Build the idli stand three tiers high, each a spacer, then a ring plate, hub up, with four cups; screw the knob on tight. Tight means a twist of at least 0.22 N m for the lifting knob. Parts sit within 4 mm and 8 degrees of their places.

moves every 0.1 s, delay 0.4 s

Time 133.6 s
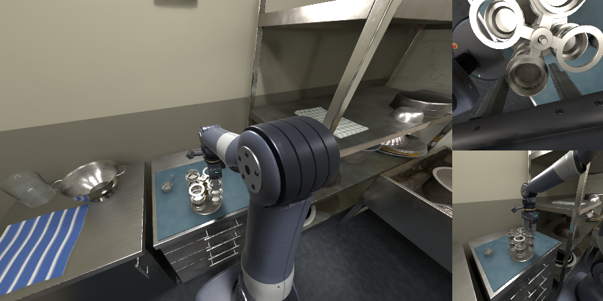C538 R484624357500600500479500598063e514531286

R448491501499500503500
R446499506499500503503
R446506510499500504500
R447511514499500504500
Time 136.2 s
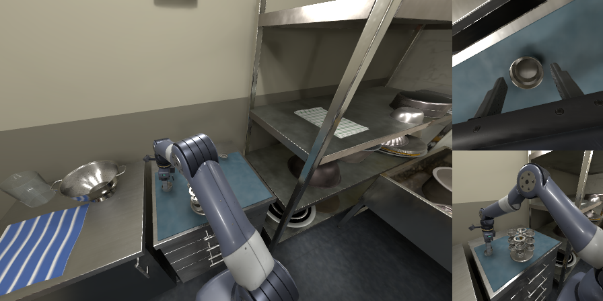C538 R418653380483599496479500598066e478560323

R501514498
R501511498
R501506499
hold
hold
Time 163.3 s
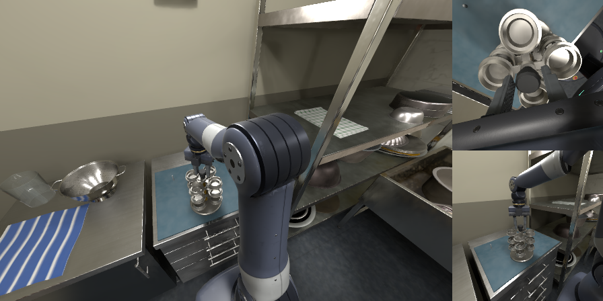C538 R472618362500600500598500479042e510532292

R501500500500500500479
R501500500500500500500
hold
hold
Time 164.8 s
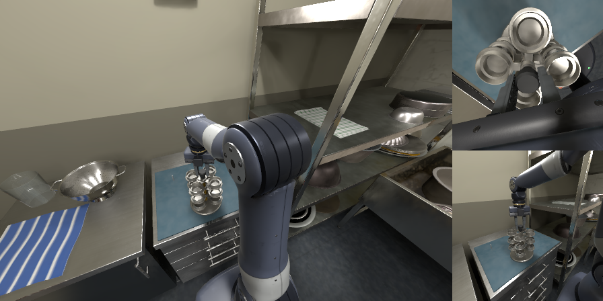C538 R472618362500600500597500475031e510532292

R501499500500555499500
R500499500500553499500
R500499500500554499500
R500499500499554499500
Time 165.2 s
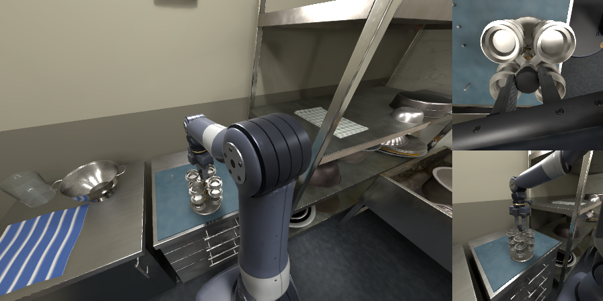C538 R472618362499600500547501411031e510532292

R501499500499554499500
R501499500500555499500
R501499500500555499500
R501499500500555499500
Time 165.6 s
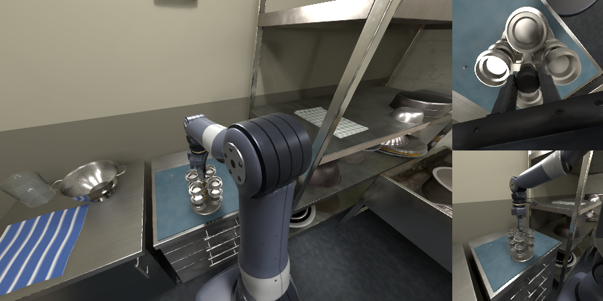C538 R472618362499600501477501403031e510532291

R501499500500554499500
R501499500499554499500
R501499500499555499500
R501499500500555499500
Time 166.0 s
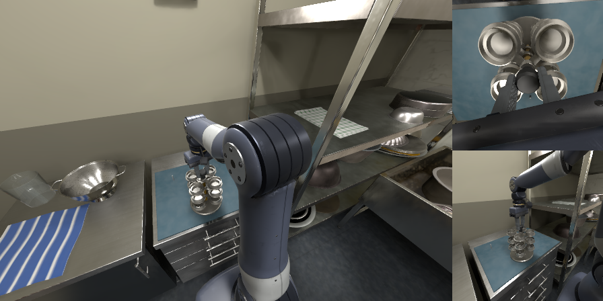C538 R472618362500600500408500460031e510532291

R501499500500554499500
R501499500499554499500
R501499500499555499500
R501499500499554499500
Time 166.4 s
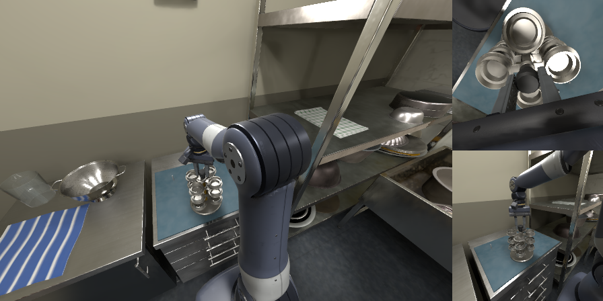C538 R472618362499600500408499540031e510532292

R501499500499555499500
R501499500499554499500
R501499500499554499500
R501499500499553499500
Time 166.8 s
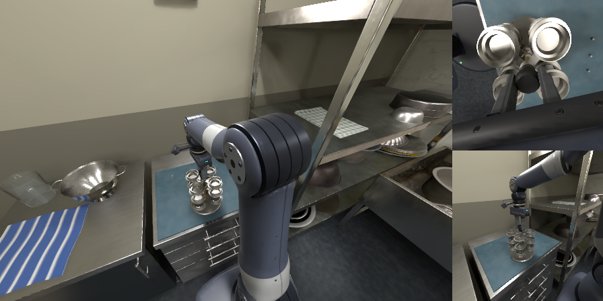C538 R471618362499600501467499594031e510532292

R501499500499550500500
R501499500499532500500
hold
hold
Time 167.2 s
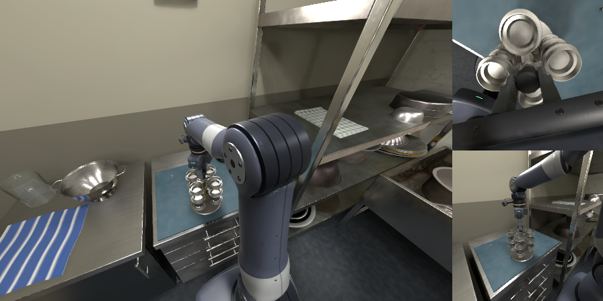C538 R471618362500600501547500588031e510532292

hold
R501499499499500500510
hold
hold
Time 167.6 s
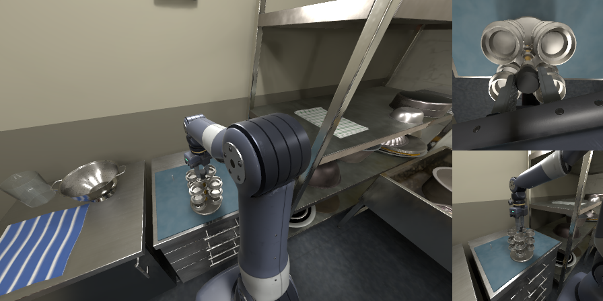C538 R471618362500600501576500564031e510532292

R501500500
R501500500500488500500
R501500499500466500500
R501500499500450500500
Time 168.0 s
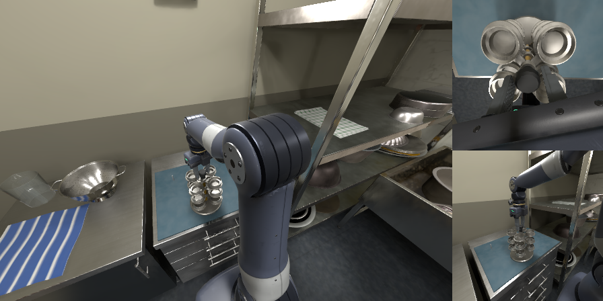C538 R472618362500600500577500564041e510532292

R501500500500446500500
R500499500500445501500
R500499499499446501500
R501499500499447500500
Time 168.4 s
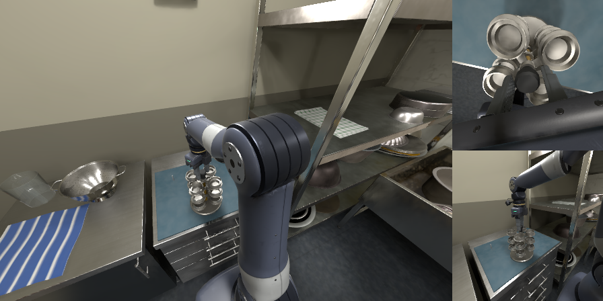C538 R472618362500600500542500591041e510532292

R501500500500446500500
R501500499500445501500
R501500499500446501500
R501499500500447500500
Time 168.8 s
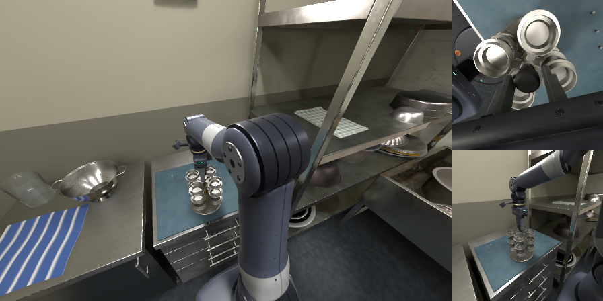C538 R472618362500600500462500593041e510533292

R501499500500446500500
R500500500500445500500
R500500500500446500500
R501500500499445500500
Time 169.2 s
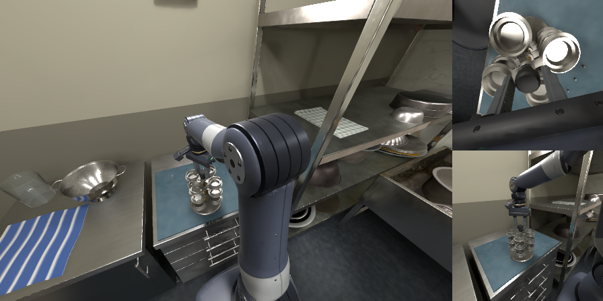C538 R472618362500600500406500535041e510532292

R501499500499446500500
R501499499500445501500
R501500499500446501500
R501500500500447500500
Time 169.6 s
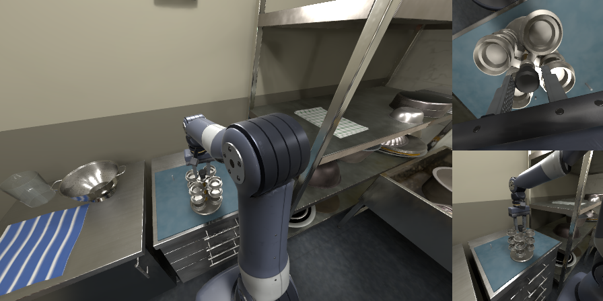C538 R472618362500600500410500456041e510533292

R500499500500445500500
R500499500500446500500
R501500500500446500500
R501500500500445501500
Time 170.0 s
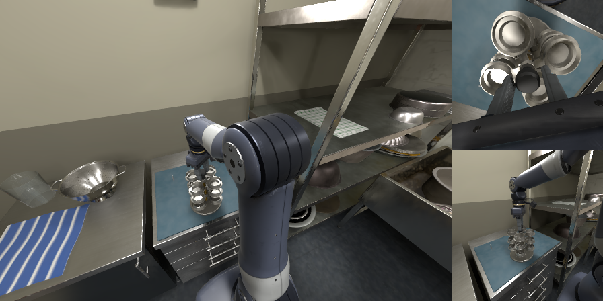C538 R472618362500600500472500404041e510532292

R501499499499446501500
R501499499500446500500
R501500500500446500500
R501500500500446500500
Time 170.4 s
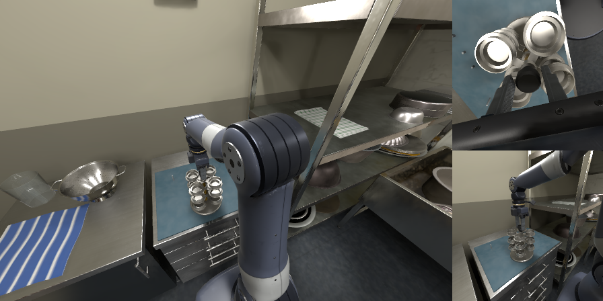C538 R471618362500600500543500410041e510532292

R500500500500447501500
R500499499500459501500
R501499500500479500500
hold
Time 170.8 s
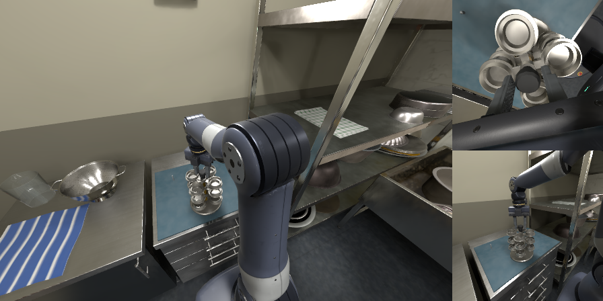C538 R472618362500600500598500480041e510532292

hold
R501500499500501500479
hold
hold
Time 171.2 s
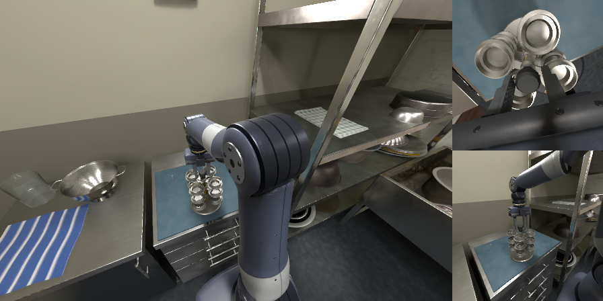C538 R471618362500600500598500518041e510532292

hold
hold
hold
hold
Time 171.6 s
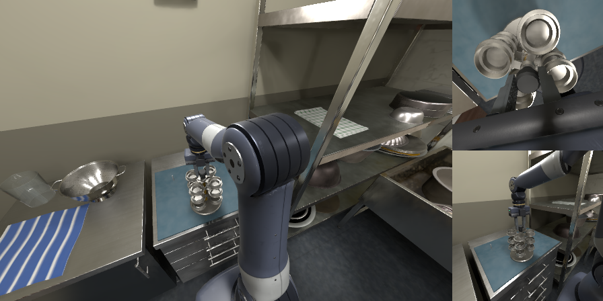C538 R472618362500600500598500518032e510532292

hold
R500499500500523500500
R500499500500545500500
R501499500500552500500
R501499500500554500500
R500499500501554499500
R500499500501554499500
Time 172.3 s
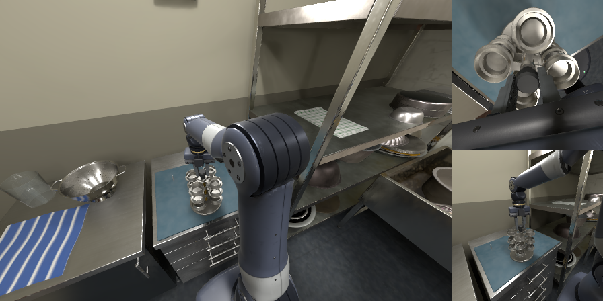C538 R471618362500600500599500484031e510533292

R500499500500554499500
R500499500500553499500
R500499500500554499500
R500499500500555499500
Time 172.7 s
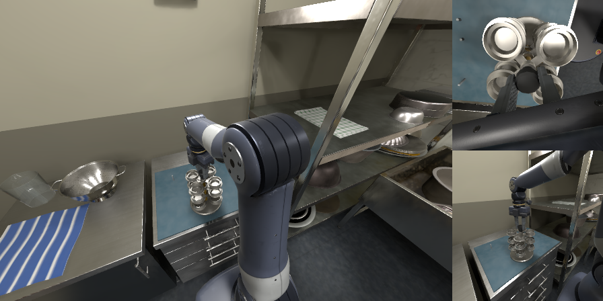C538 R471618362500600500555500416031e510532292

R500499500500555499500
R500499500500553499500
R500499500500554499500
R500499500500554499500
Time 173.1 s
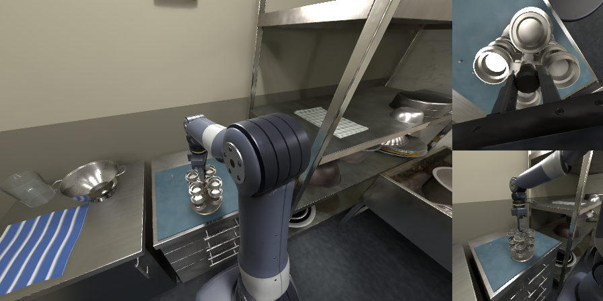C538 R471618362499600500487500401031e510532292

R501499500500554499500
R501499500500554499500
R501499500499554499500
R501499500499554499500
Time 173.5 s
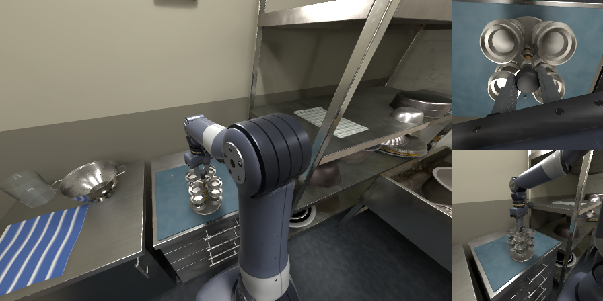C538 R471618362499600500413499451031e510532292

R501499500499554499500
R501499500499555499500
R501499500499554499500
R501499500499554499500
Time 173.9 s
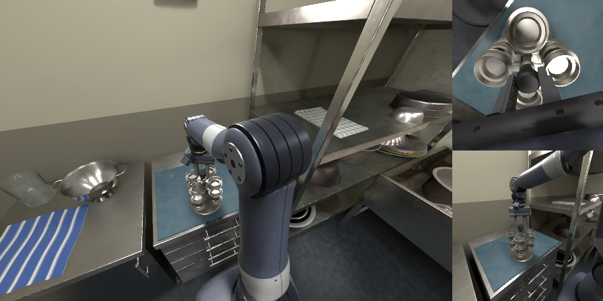C538 R472618362499600501402499520031e510532292

R501499500499554499500
R501499500499554499500
R501499500499555499500
R501499500499554499500
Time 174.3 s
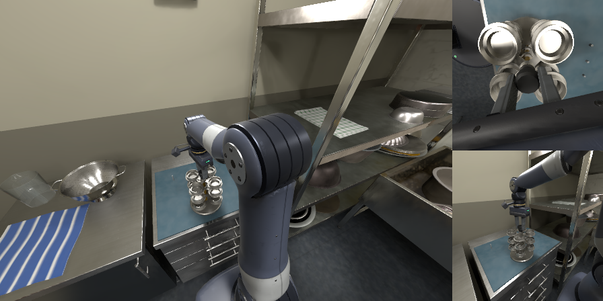C538 R471618362499600501448499586031e510532291

R501499500499555500500
R501499500499551500500
R501499500499531500500
R501499500499510500500
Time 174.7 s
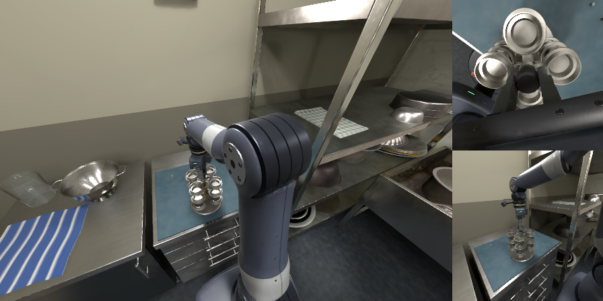C538 R471618362500600501537499593031e510532292

hold
hold
R501499500499500500510
hold
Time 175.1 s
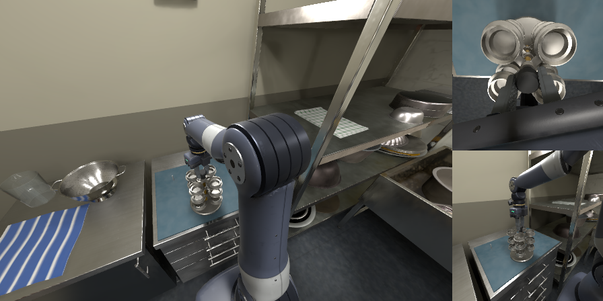C538 R472618362500600501576499565031e510532292

hold
hold
R500500499500496500500
R500500499500477500500
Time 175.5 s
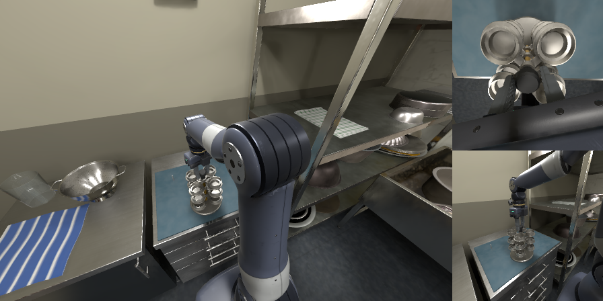C538 R472618362500600501576500565041e510532292

R501500499499457501500
R501499500499447501500
R501499500500446500500
R501500499500446500500
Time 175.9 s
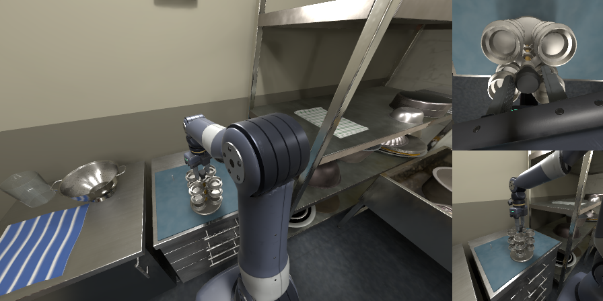C538 R471618362500600500566500575041e510532292

R501500499500446501500
R501500500500445501500
R501499500500446500500
R500499500500446500500
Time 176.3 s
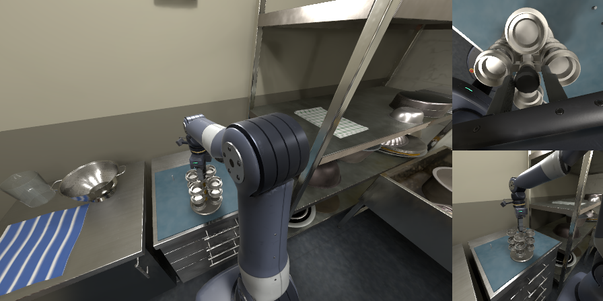C538 R471618362500600500492500600041e510533292

R500499500499445500500
R501500500499446500500
R501500499500447501500
R501500499500445501500
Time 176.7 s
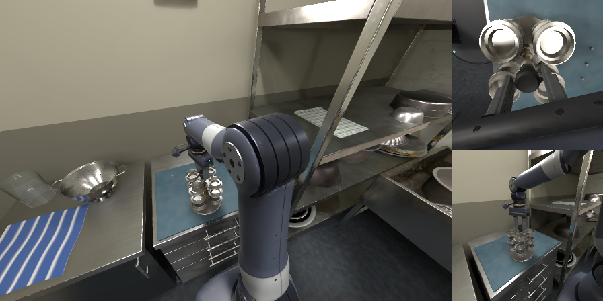C538 R471618362500600500421500561041e510532292

R501499500500446500500
R501500500500445500500
R501500500500445500500
R501499500500446500500
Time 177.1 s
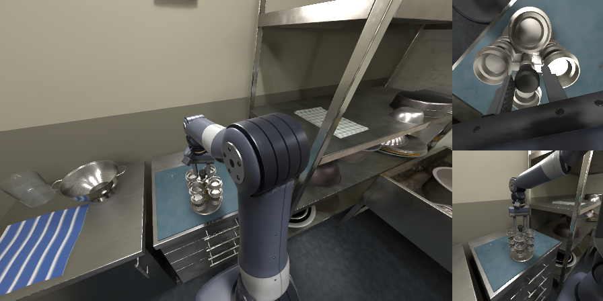C538 R471618362500600500401500484041e510532292

R500499500499446501500
R500499499499445501500
R501500499500446500500
R501500499500446500500
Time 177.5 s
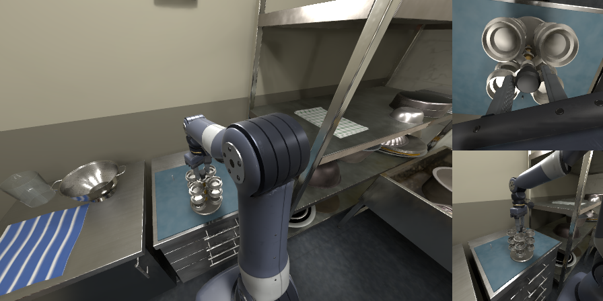C538 R472618362500600500445501417041e510532292

R501500500500446500500
R501499500500447501500
R501499500500445501500
R501500500500445500500
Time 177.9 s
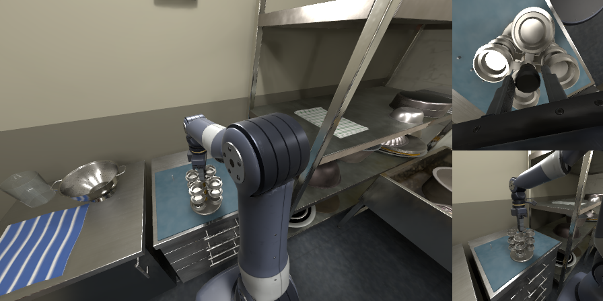C538 R471618362500600500524500403041e510533292

R500500500500446500500
R500499499500446501500
R501499499500450501500
R501500500500470500500
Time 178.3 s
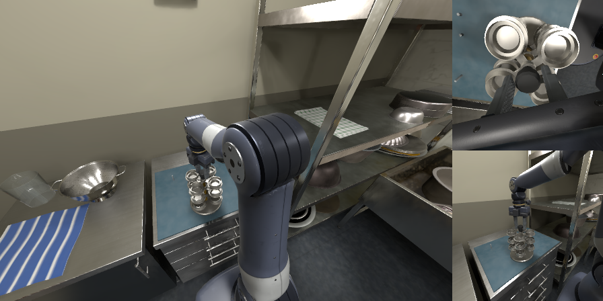C538 R472618362500600500588500452041e510533292

R501500500500490500500
hold
R501499500500500500479
hold
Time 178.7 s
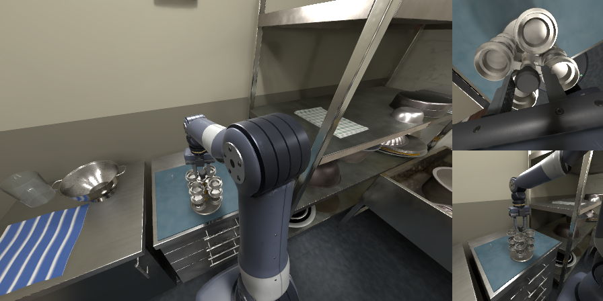C538 R471618362500600500599500517041e510532292

hold
hold
hold
hold
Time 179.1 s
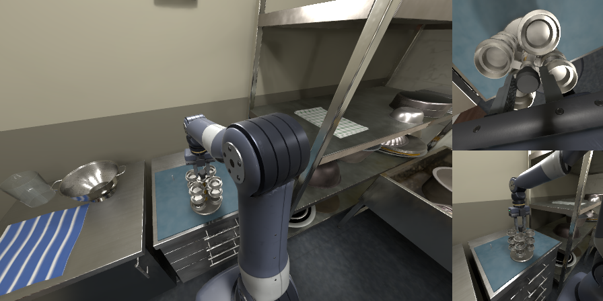C538 R472618362500600500598500519032e510533292

R501500499500523500500
R501500499500546500500
R501500499500554500500
R500500499500554500500
R500500499500555499500
R500500500500553499500
